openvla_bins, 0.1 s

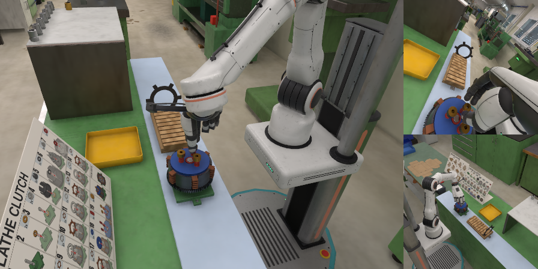R -27 22 834, -4 76 64, -1 -65 76, 25, tips 22 44 177, 34 90 178, 9 90 178, -14 57 90, -31 56 79. Base. Camera 1498, 4 -81 -59

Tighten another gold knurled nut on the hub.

129 129 129 130 92 102 44 128 130 128 128 126 128 128 126 128 128 128 129 128 128 130 128 128 128
